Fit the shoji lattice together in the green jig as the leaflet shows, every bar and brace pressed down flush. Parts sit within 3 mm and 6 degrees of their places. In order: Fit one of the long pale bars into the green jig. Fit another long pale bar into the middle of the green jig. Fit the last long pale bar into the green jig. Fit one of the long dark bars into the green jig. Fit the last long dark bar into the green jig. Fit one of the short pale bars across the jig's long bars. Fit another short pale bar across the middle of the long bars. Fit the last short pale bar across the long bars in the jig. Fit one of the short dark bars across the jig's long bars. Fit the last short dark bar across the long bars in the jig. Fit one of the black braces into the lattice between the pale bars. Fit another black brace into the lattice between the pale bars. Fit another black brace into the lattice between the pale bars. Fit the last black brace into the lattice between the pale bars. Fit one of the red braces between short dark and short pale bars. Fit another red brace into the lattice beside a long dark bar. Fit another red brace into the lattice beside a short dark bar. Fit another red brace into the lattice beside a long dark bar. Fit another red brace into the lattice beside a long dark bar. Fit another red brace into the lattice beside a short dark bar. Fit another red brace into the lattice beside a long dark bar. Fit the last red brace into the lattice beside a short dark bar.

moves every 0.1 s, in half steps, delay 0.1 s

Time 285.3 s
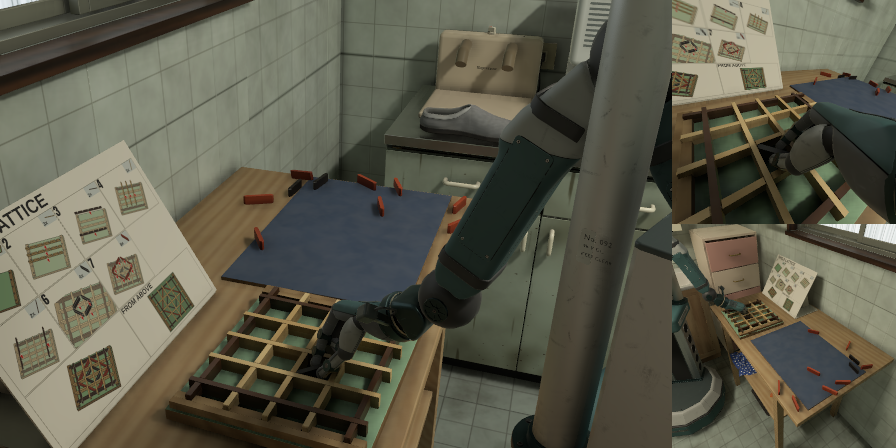C527 R497648445448584485467496594002t515534624i516560626m506542563e570528402

Rt500499500i499501500m500503506
Rm500502505
hold
R500494500t500500501i500499500
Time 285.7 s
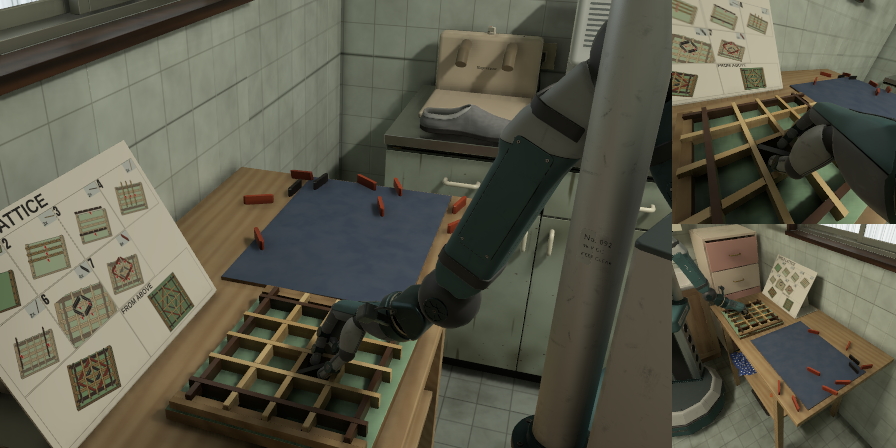C527 R497648445448584485467496594006t515532624i515563625m506543572e570528402

R501486498m500500502
R502470501
R502450507
R512452530502502497500
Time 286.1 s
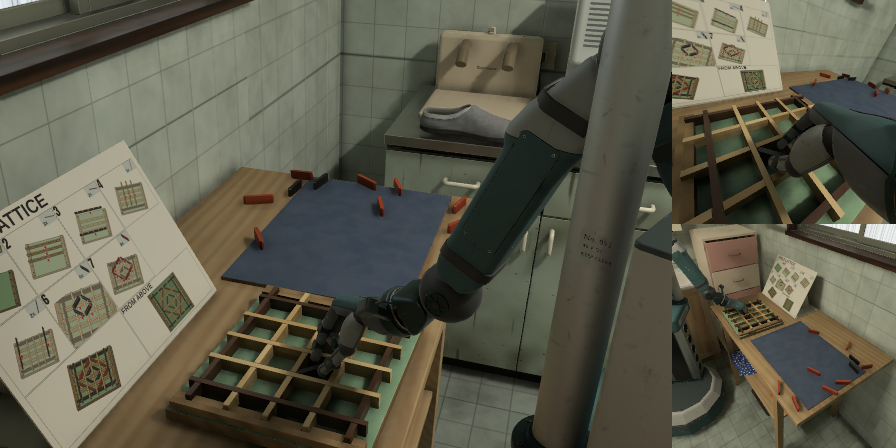C527 R497644445448584485467496594006t515532625i515562625m506543574e572527401

R527470562507504491500
R536488587510506487500
R540496598510506487500
R543498600510506487500
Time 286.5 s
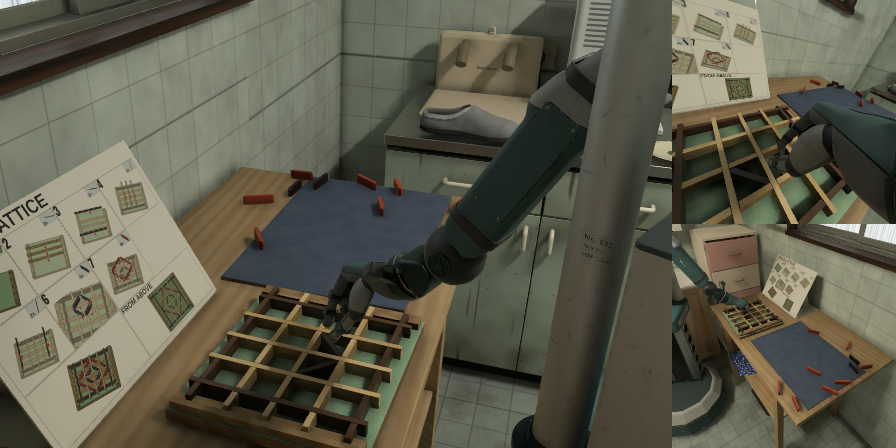C527 R503637459453588491470493595006t515532625i515562625m506543574e578524403

R544498603511506486500
R544498603511504486500
R545500601510504485500
R545500601508504486500
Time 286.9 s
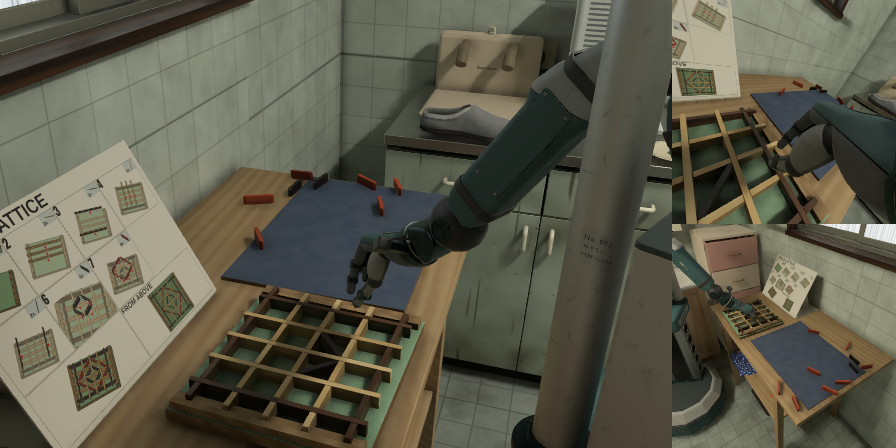C527 R511637478461592498472490596006t515532625i515562625m506543574e580526409

R545500601508502486500
R546498600508502486500
R549498600508500486500
R554498596507500485500
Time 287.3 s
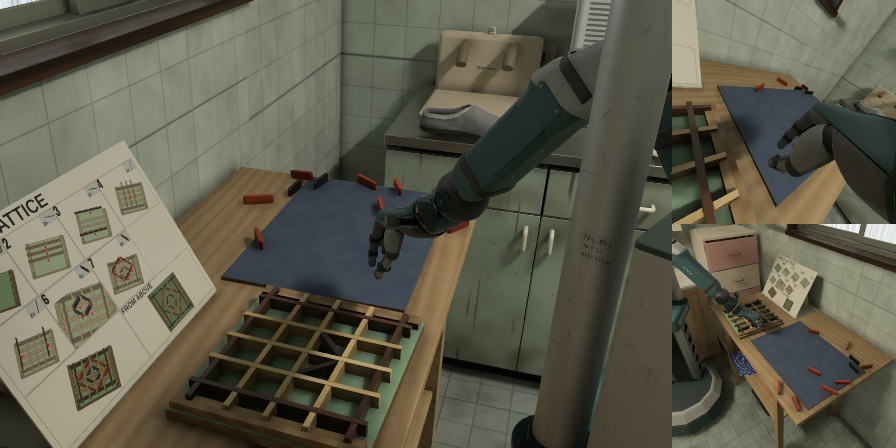C527 R521637502472596505473487595006t515532625i515562625m506543574e582532420

R562498592507502485500
R573498585507502485500
R580500576506502487500
R586500568506504487500
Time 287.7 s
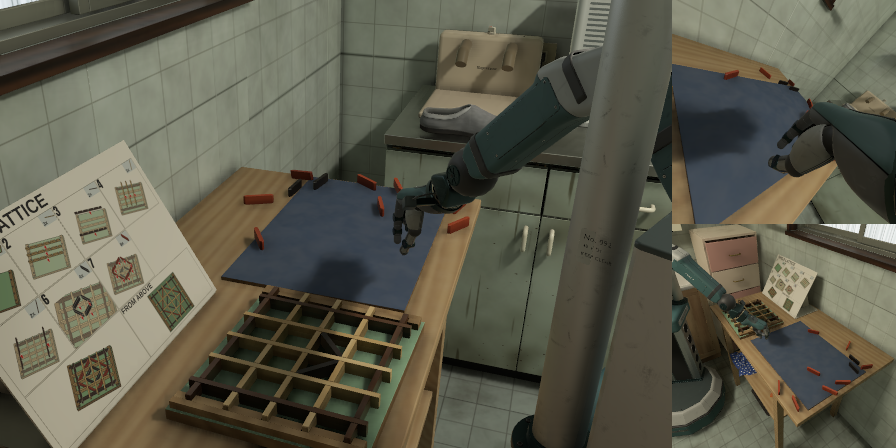C527 R533637519482598509472487595006t515532625i515562625m506543574e584536426

R589498565504504488500
R592500565503504487500
R589500565503502487500
R589500565503502487500
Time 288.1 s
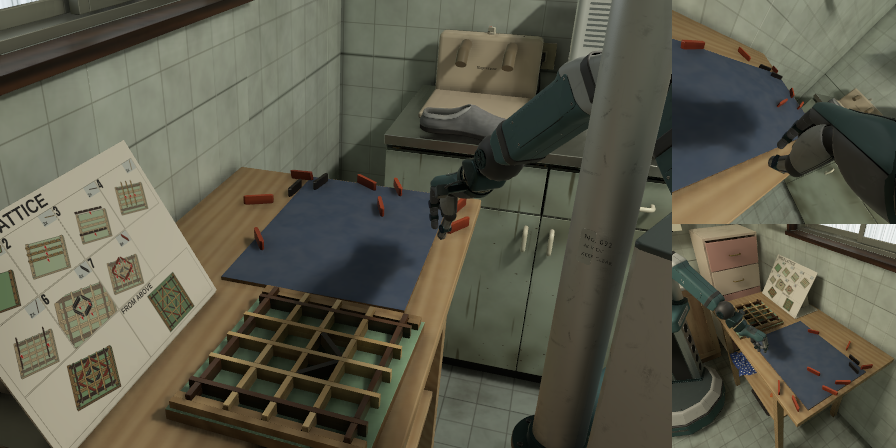C527 R554637535494599511473487596006t515532625i515562625m506543574e592541434

R592498565503502487500
R592500565503502487500
R590500563501502486500
R590500563501502486500
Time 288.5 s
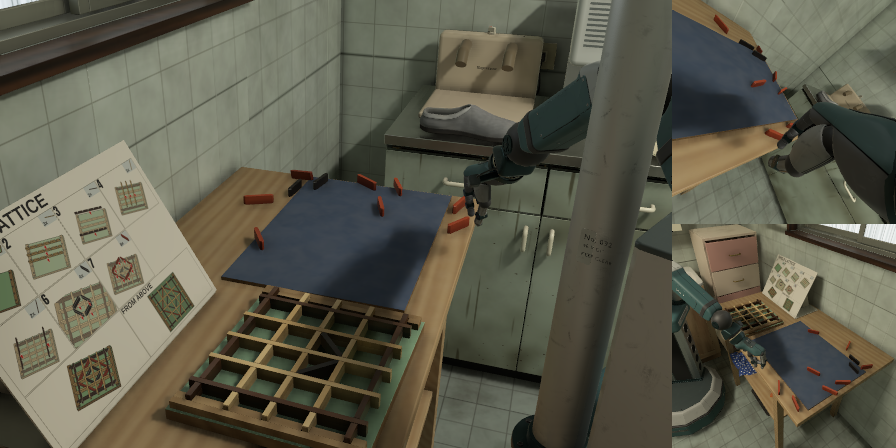C527 R571637547502599513473488596006t515532625i515562625m506543574e596545439

R590500563500500487500
R587500564500500487500
R584498561501500488500
R570500550501500488500
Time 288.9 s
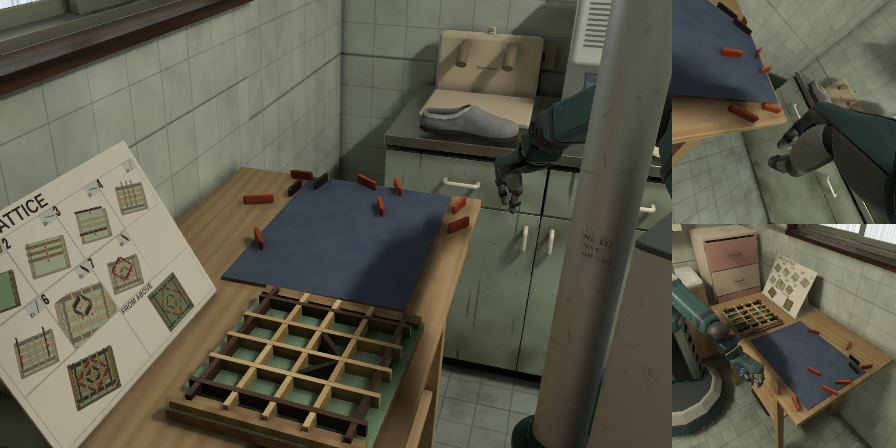C527 R592637563513598512473492596006t515532625i515562625m506543574e604558448

R551500535
R528500519501500496500
R512498507
hold
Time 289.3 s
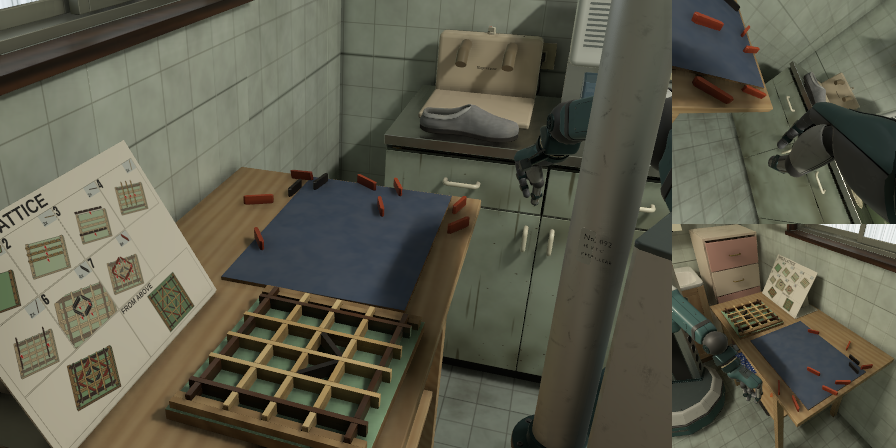C527 R601637569518598512472493596006t515532625i515562625m506543574e607564451

hold
hold
B502500502
B507500507
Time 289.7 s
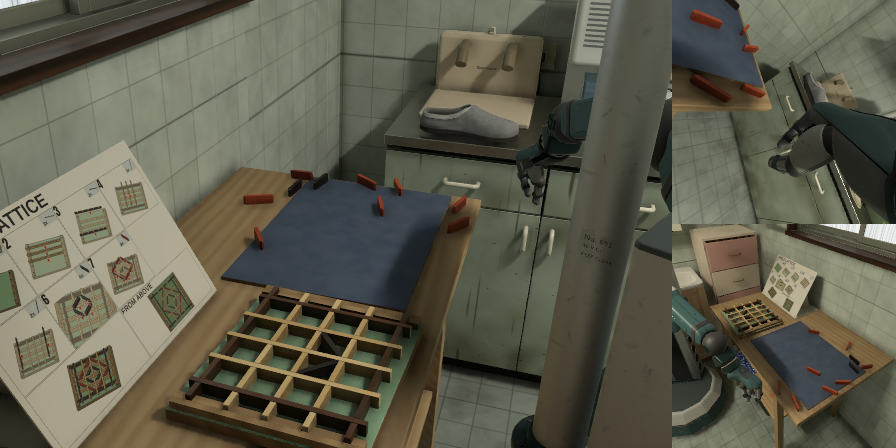C527 R602637569518598512472493596006t515532625i515562625m506543574e607564451

B515500515
B523500522
B531501529
R500500500 B538501537
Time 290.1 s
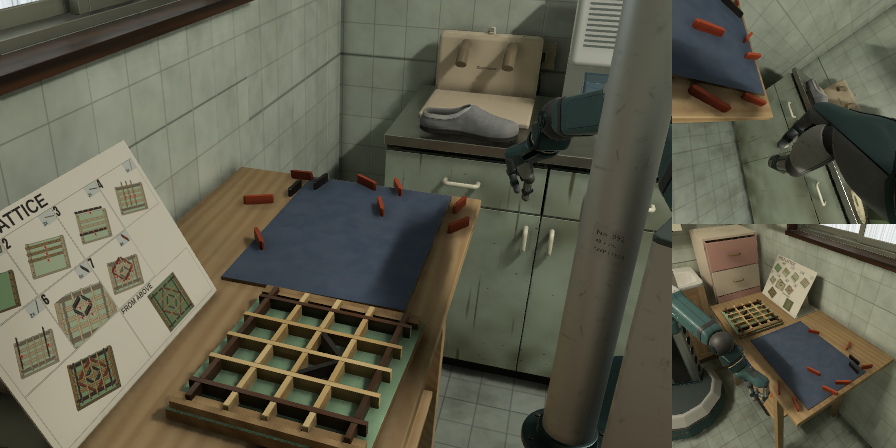C527 R596637575517598513467493594006t515532625i515562625m506543574e608564456

R497502500 B545502543
B551502548
B556503553
B561503558
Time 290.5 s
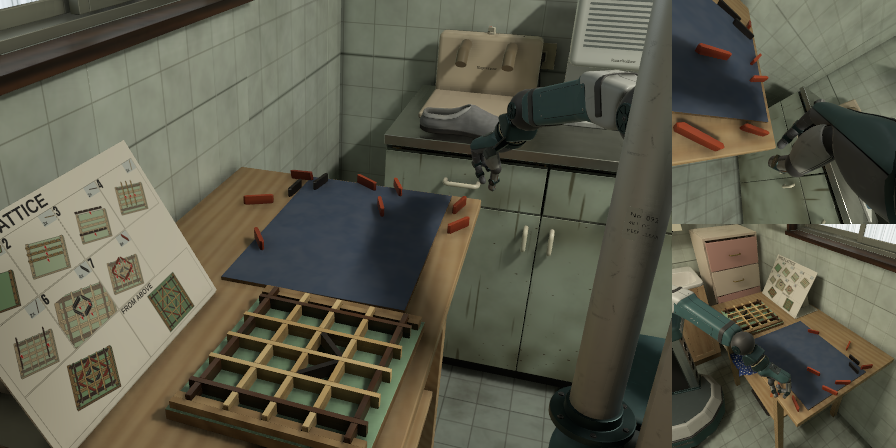C527 R577637589515598516453493588006t515532625i515562625m506543574e607564475

B565504562
R500500500 B568504565
B570504567
B572504568
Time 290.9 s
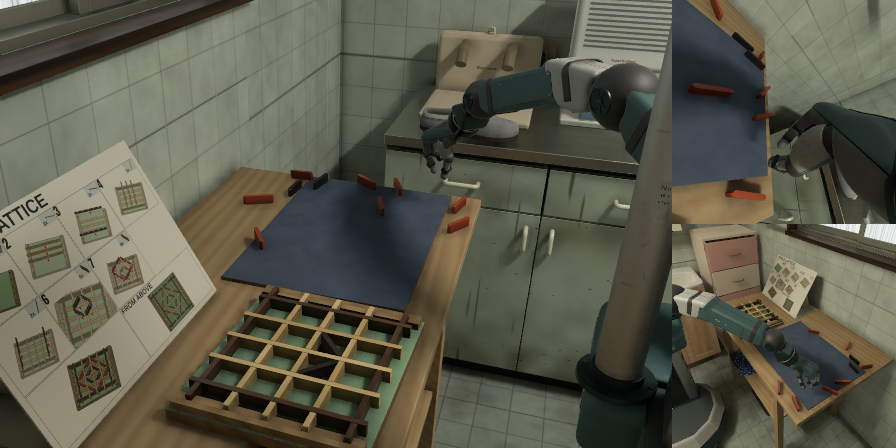C527 R552637603511598518436493577006t515532625i515562625m506543574e604563497

B572505569
B571505569
B569505566
B566504562
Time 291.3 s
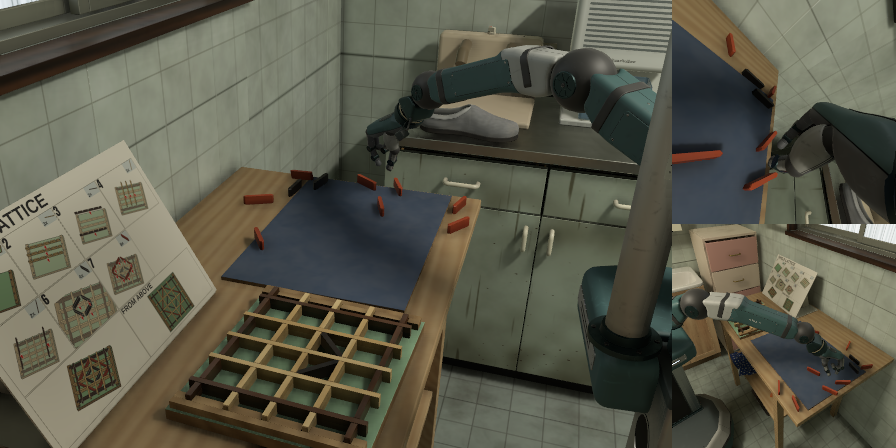C527 R525637611508598520423493564006t515532625i515562625m506543574e597563514

B563504559
B559504556
B554503551
B548503544
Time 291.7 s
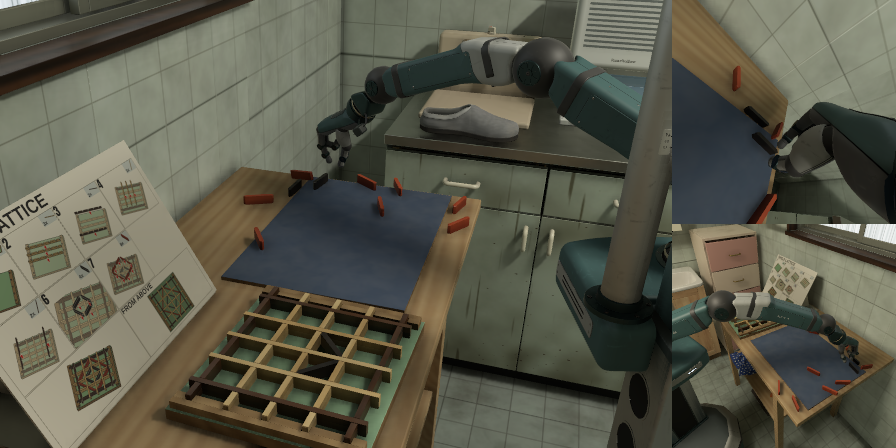C527 R496637615504598521412493547006t515532625i515562625m506543574e584563536

B542502539
R498498499 B535502532
R502500501 B527501525
B519501517
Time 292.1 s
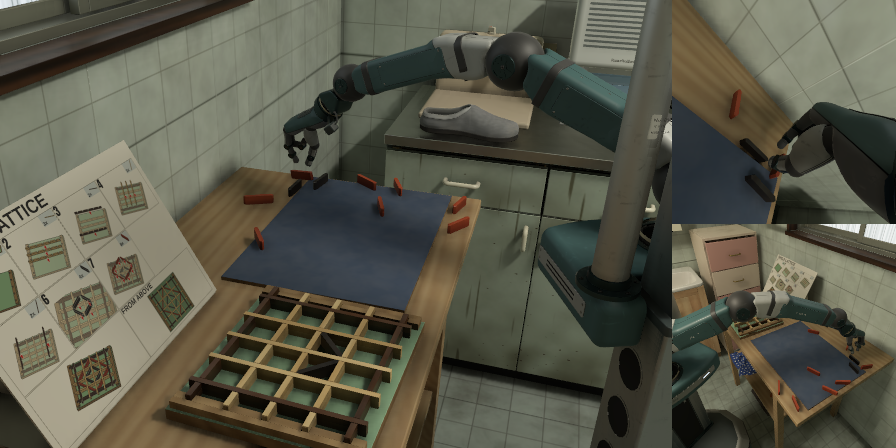C527 R480637615502598521408493538006t515532625i515562625m506543574e576564545

R502498501 B511501510
R502498501
hold
hold
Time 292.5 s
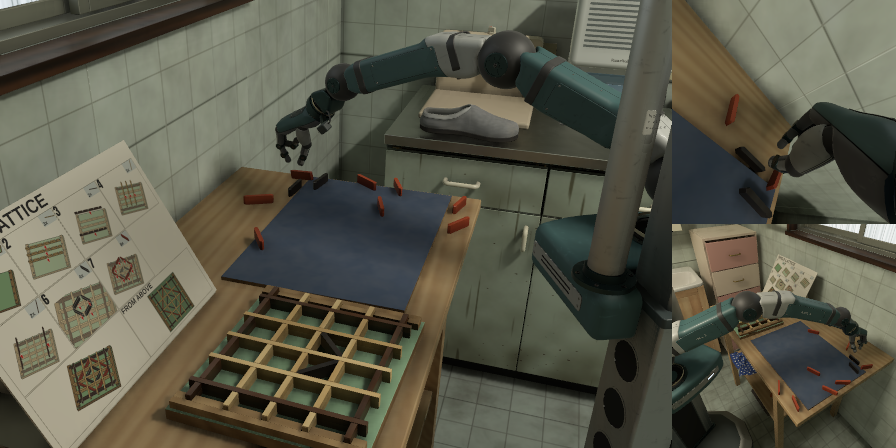C527 R479637616501598522407493537006t515532625i515562625m506543574e575564547

hold
hold
hold
hold
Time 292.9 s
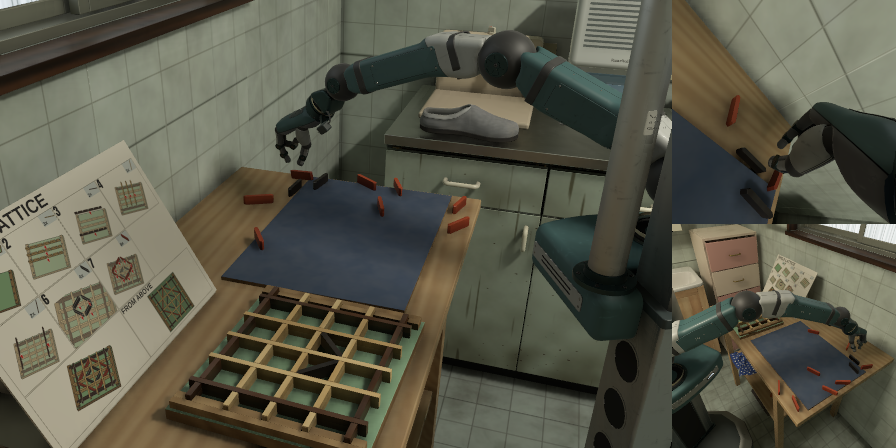C527 R478637615501598522407493537006t515532625i515562625m506543574e575564547

hold
hold
B500500500
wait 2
R502516501
R503532502
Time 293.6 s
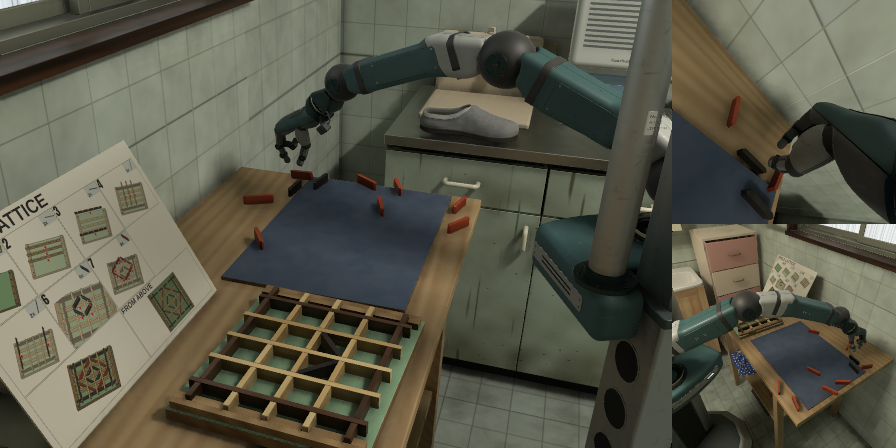C527 R478637615501598522407493537006t515532625i515562625m506543574e575564547

R503546505
R503550505
R503546502
R502534501
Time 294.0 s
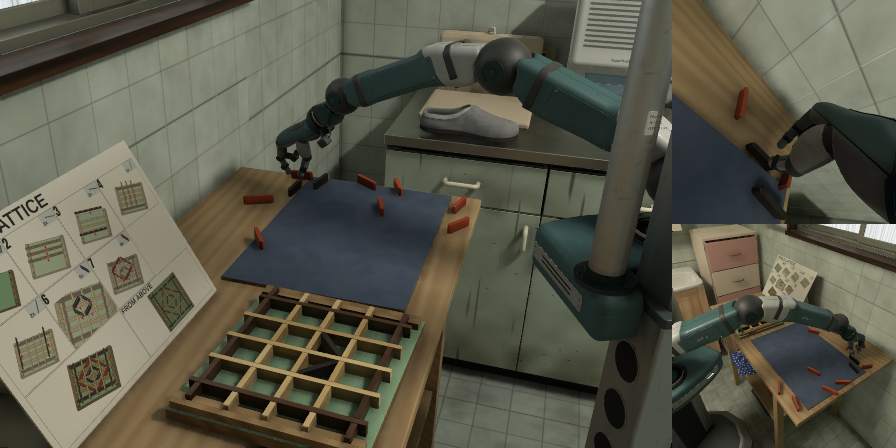C527 R479648616502598522407493537006t515532625i515562625m506543574e574569548

R502524501
R500514500
R500506500
hold
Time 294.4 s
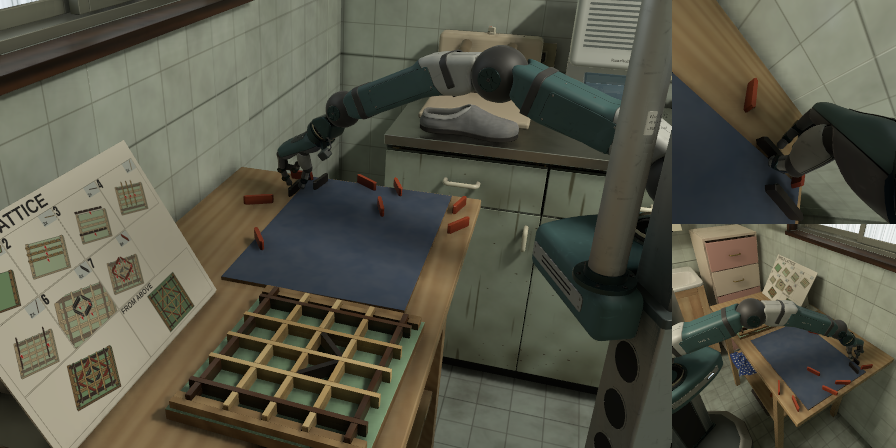C527 R479652616502598522407493537006t515532625i515562625m506543574e573571549

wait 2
Rt500506499i500495500
Rt500506500
Ri500495500
Rt501504500i501494500
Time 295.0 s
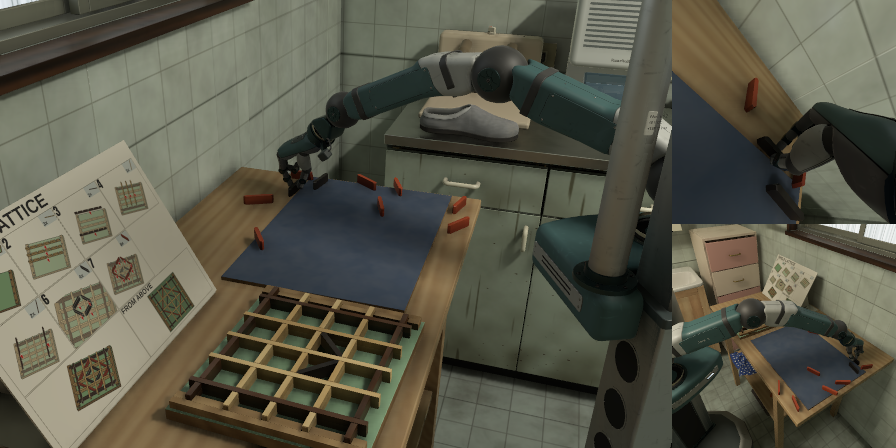C527 R479652616502598522407493537000t515536625i516558626m506543574e573571549

Rt500502500i500497500
Rt501505498i501496498
Rt501509497i501492497m500500497
Rt502511496i502491496
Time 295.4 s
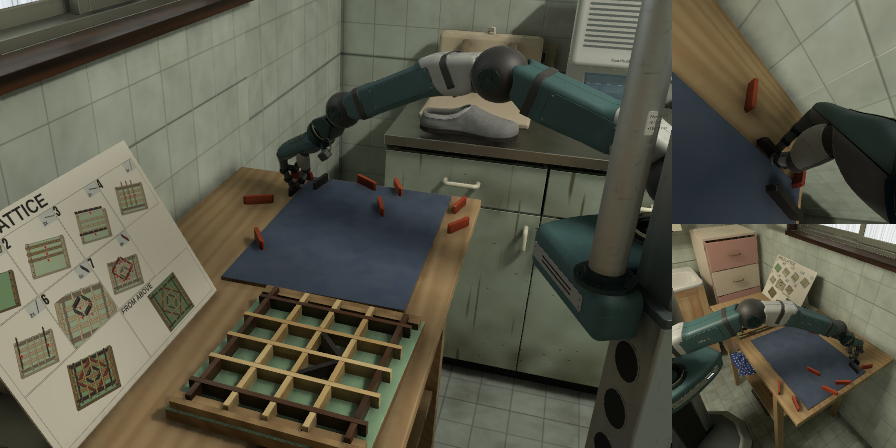C527 R479652616502598522407493537000t515538624i516557626m506543573e573571549

R500498500t501510497m500500497
R500490500t501508497m500500497
R500478500t501505499i501494499m500500497
R500460500t501504499i500496499m500500497
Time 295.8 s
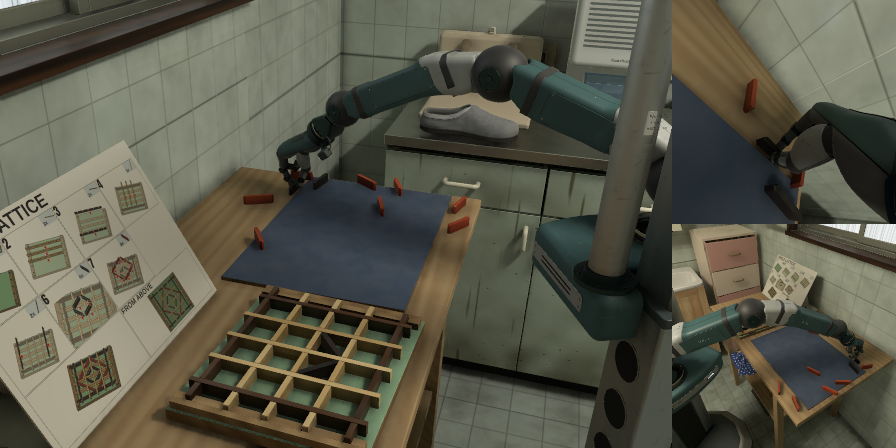C527 R479651616502598522407493537000t515538624i517556625m506544570e573570549

R501446496m500500497
R497438475500498500500
R491438450499494502500m500500499
R487460423500490500500
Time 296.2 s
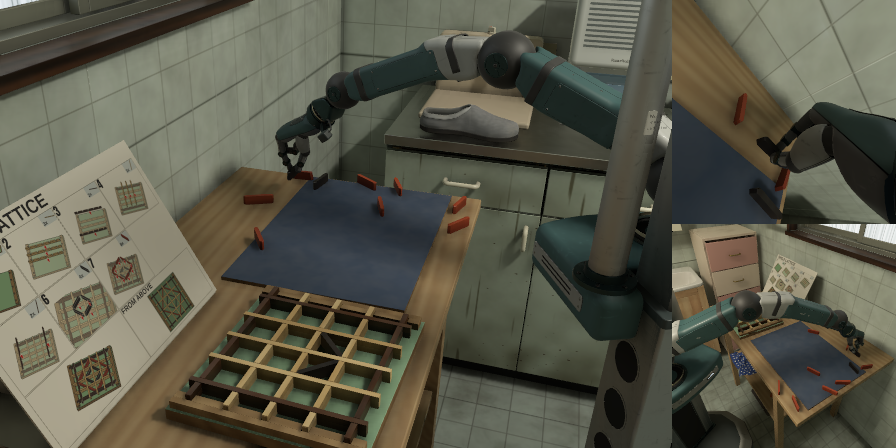C527 R478638610500598522407493535000t515538624i516557626m506544567e575561545

R482486407498488499500
R481498398498488499500
R480500396497486500500t501506498i501494498
R480498396497486500500i501495498
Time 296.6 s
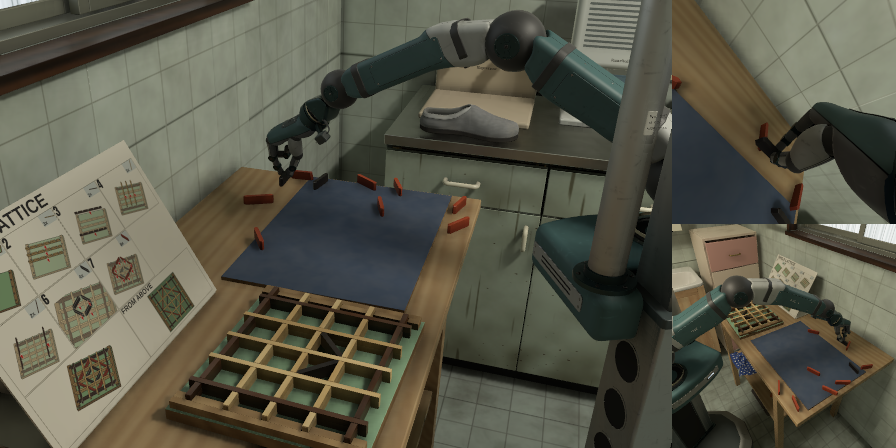C527 R474636590498598521404493526000t515538624i516557626m506544567e575552536

R479500397498486499500
R479502394498486499500t500505499
R479500394497486500500
R480498396499486502500
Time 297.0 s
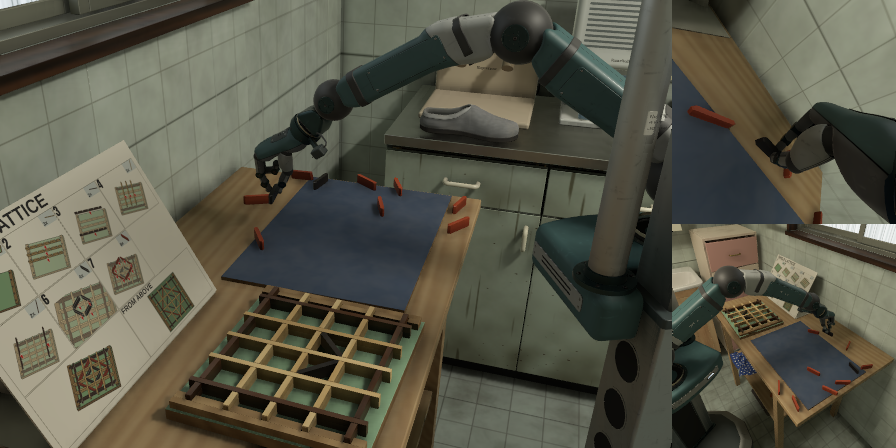C527 R469636568496598520401493515000t515538625i516557625m506544567e574548527

R482500394500484500500
R485500394498484499500
R490500393498486499500
R497498394497486500500
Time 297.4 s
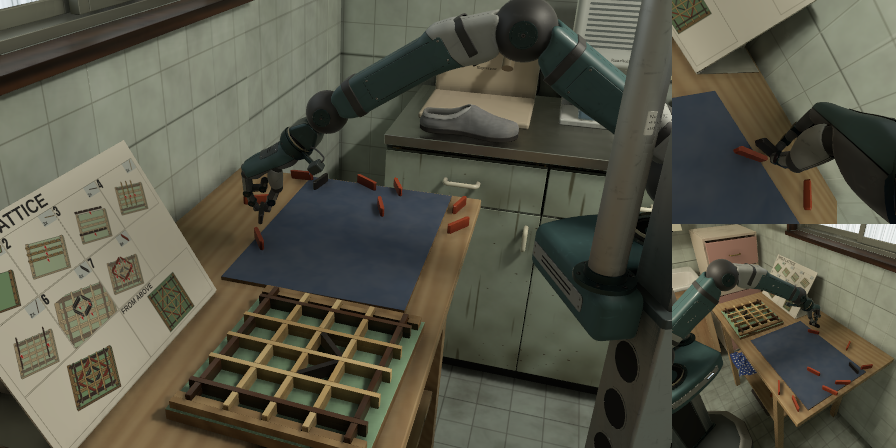C527 R466636545494598518400493504000t515538625i516557625m506544567e574545518

R506500393497486500500
R513500393498484499500
R519500395498484499500t501505498i500496499
R523498396497484500500t501506498i501495499
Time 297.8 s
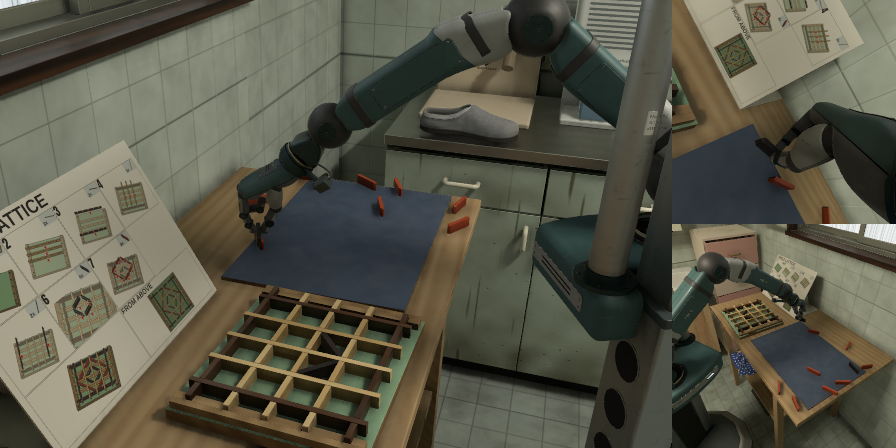C527 R468636523492598517401493493000t515538625i516557625m506544567e576540510

R525500395497484500500t501505498
R525500395498484499500t501505498i501494498
R523500396498484499500t501506498i501493498
R525500395498484499500t501508498i501492497m500501498
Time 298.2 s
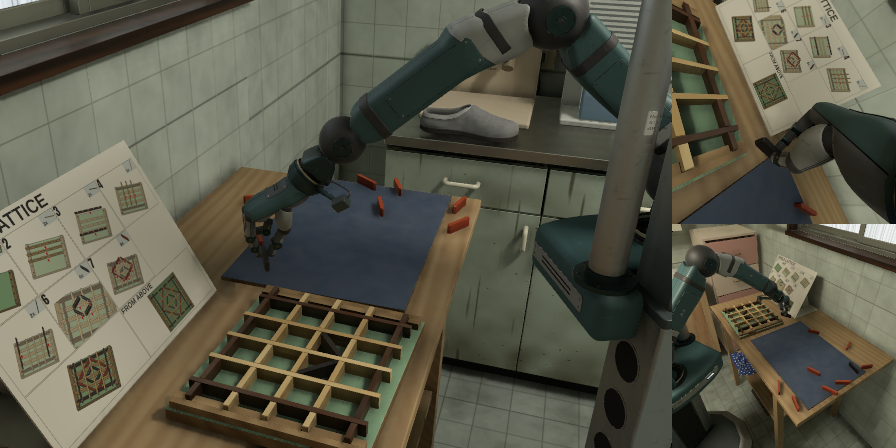C527 R473636501490598515402493481000t515538624i516556625m506544567e579536502

R523500396498484499500t501509497i501492497
R522498398498484499500t501508498i501493498m500501498
R523500406498486499500t501507498i501494498m500500498
R517500427498488499500t501505498i501495498m500500499
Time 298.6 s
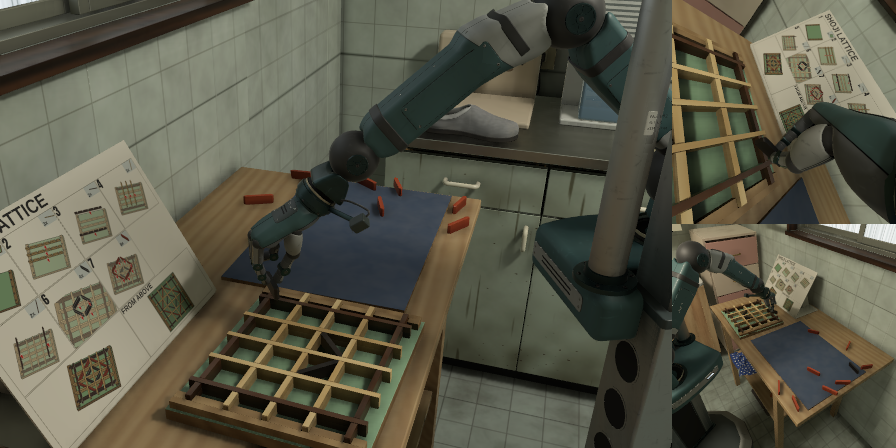C527 R478636480489599513405494470000t515538624i516557626m506545564e581535494

R512500453t500504499i500495499m500500501
R507500475500496500500
Rm500499502
Rt501505499i501495498m500499502
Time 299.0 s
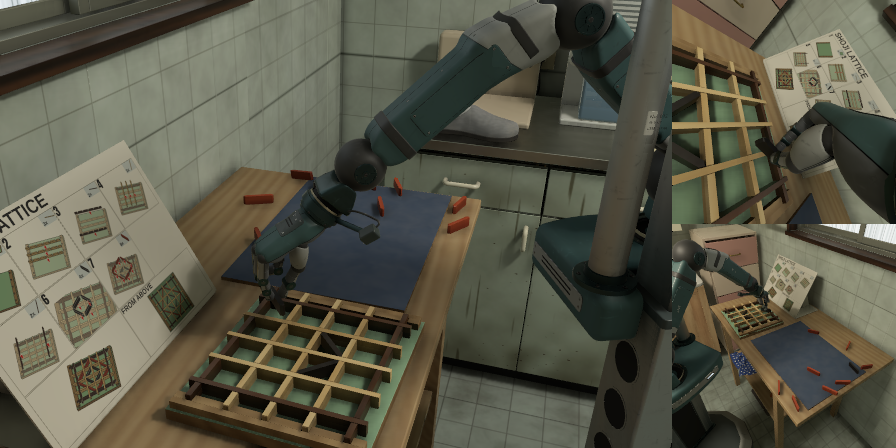C527 R479636474489599513406494466000t515537624i516556626m506545565e582534492

hold
Rm499498499
Rm499498499
Rm499498499
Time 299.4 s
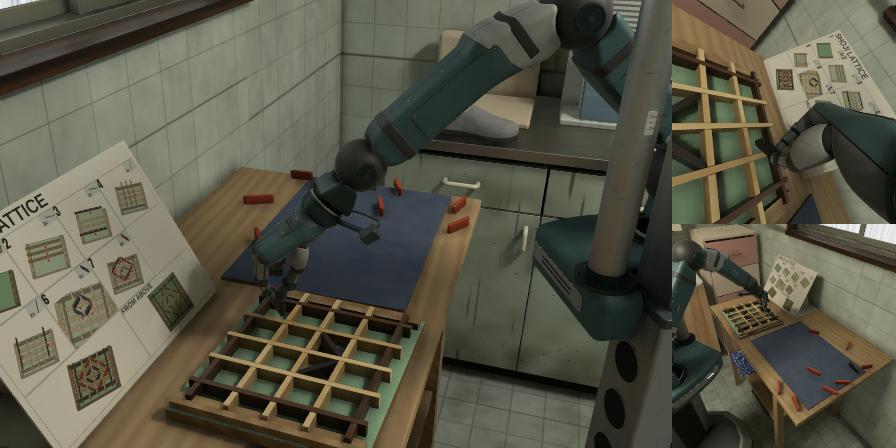C527 R479636474489599512406494466000t515537625i516556625m506543566e582534492

Rm500498499
Rm500498499
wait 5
B496500500
B483500500
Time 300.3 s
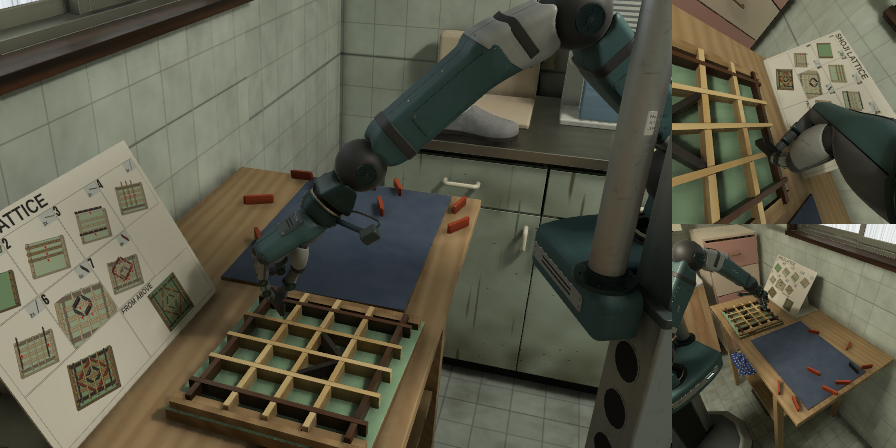C527 R479636474489599512406494466000t515537625i516556625m506540565e582534492

B468500500
B459500502
B460500502
B469500501
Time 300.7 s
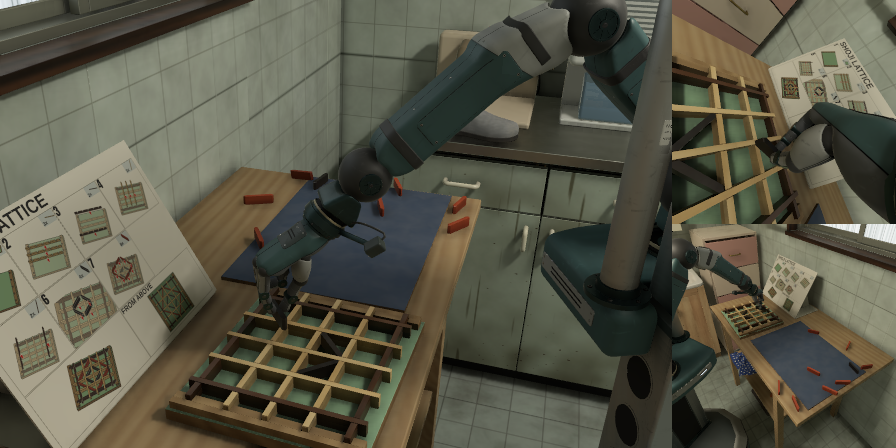C527 R481636460489599512406494466000t515537625i516556625m506540565e584534476

hold
hold
hold
hold
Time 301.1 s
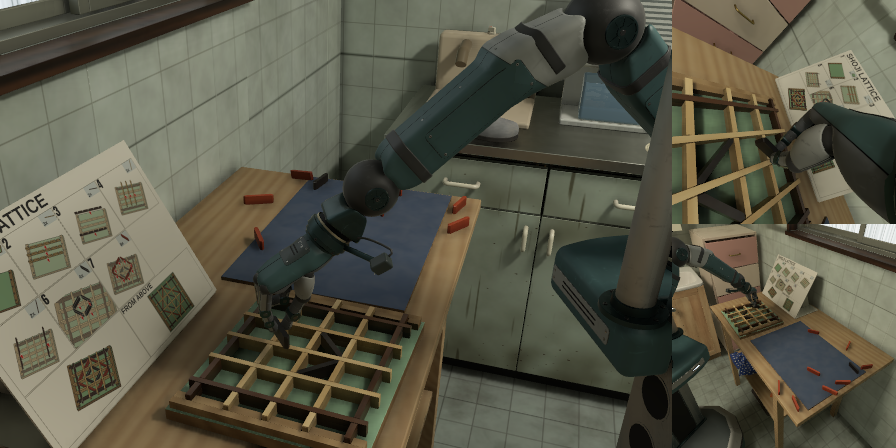C527 R482636454489599512406494466000t515537625i516556625m506540565e585534473

hold
hold
hold
hold
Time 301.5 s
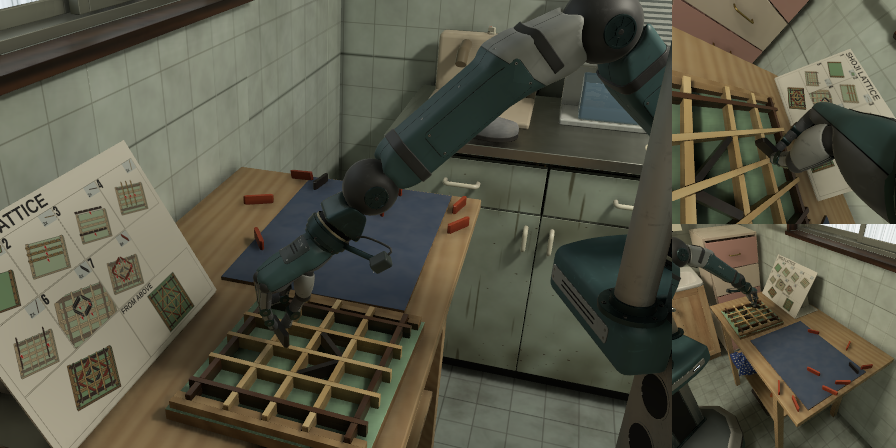C527 R482636455489599512406494466000t515537625i516556625m506540565e585534473

hold
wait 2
R503500487501498498500
R504502475500496497500
R503512474500496497500
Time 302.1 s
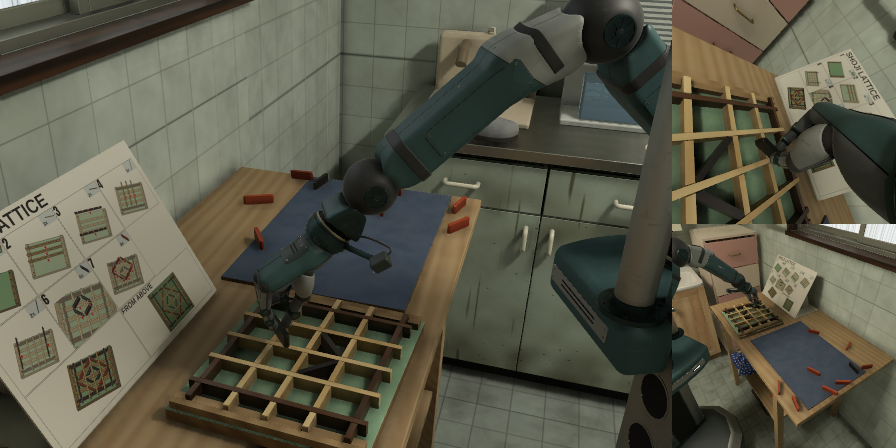C527 R482636453490599512407495465000t515537625i516556625m506540565e585535472

R502520481501496498500
R501520488
R502514494
R501506498
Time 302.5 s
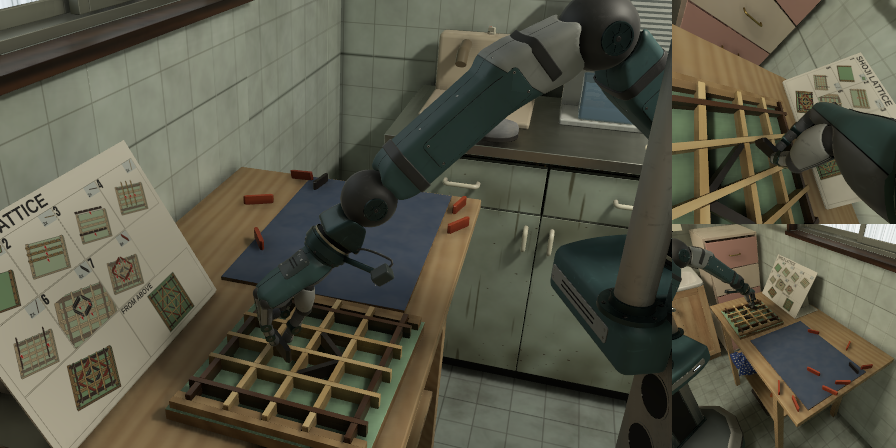C527 R482639450490599513407496463000t515537625i516556625m506540565e583536471

hold
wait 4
R498500499
R498502499
R501506498
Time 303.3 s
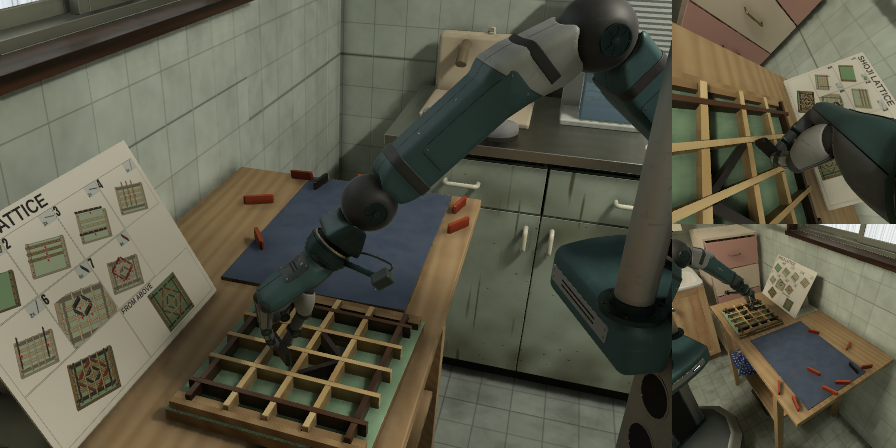C527 R482640449490599512407496463000t515537625i516556625m506540565e582537471

R501506498
R500506500
hold
hold
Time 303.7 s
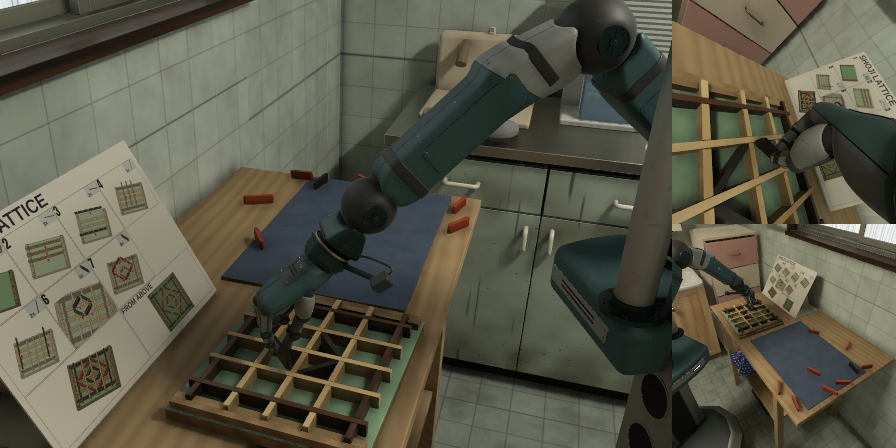C527 R482642449490599512407496463000t515537625i516556625m506540565e582537470

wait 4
R502502501
hold
R502504501
R500508500
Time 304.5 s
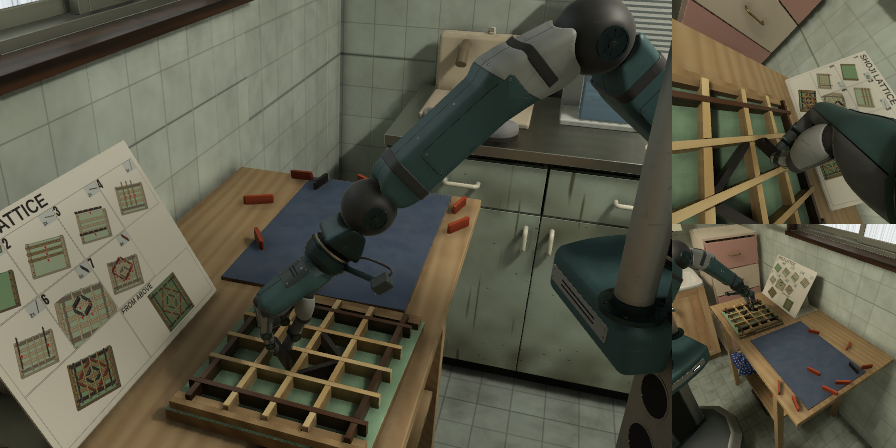C527 R483642449490599513407496463000t515537625i516556625m506540565e582537470

R500516500
R500520500
R501516498
R501512498
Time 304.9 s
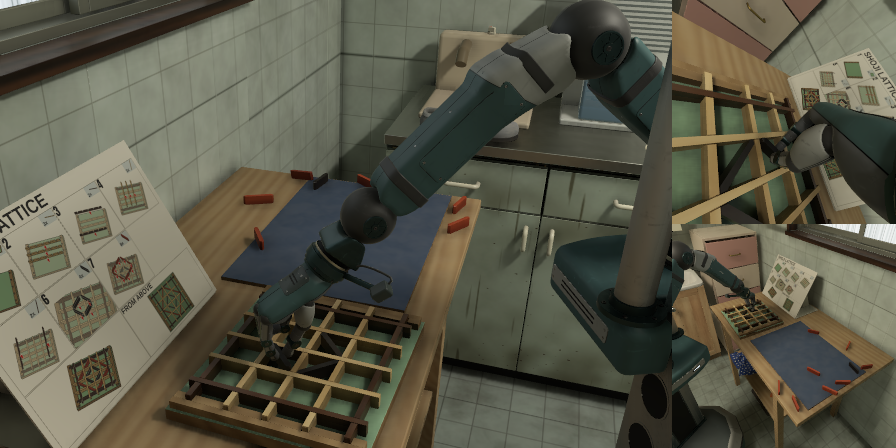C527 R482646449490599513407496463000t515537625i516556625m506540565e581539470

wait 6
Rt500503499i500498499
Rt499500500i500499500
Rt500498500i500502500
Rt500496500i499504500
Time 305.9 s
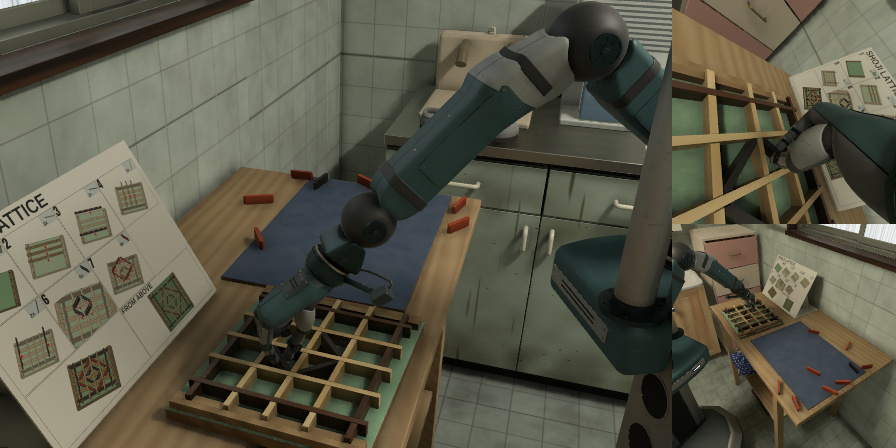C527 R483647449490599512407496463000t515537625i516557626m506540565e580539470

Rt500491500i499508500m500500502
Rt500493500m501501504
Ri499504500m501503506
Rt501499500i500501500m500502505
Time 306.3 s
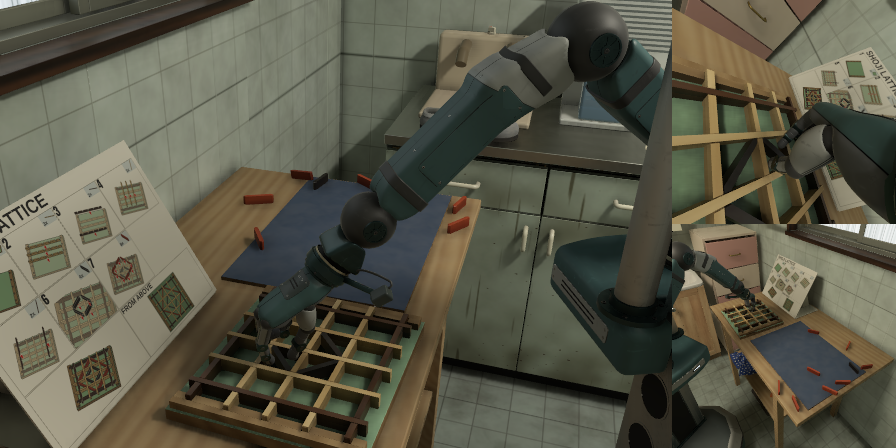C527 R483647449490599512407496463008t515529625i515565626m506541567e580539470

hold
Rm500500502
Rm500500502
hold
R500494500m500501502
R500486500
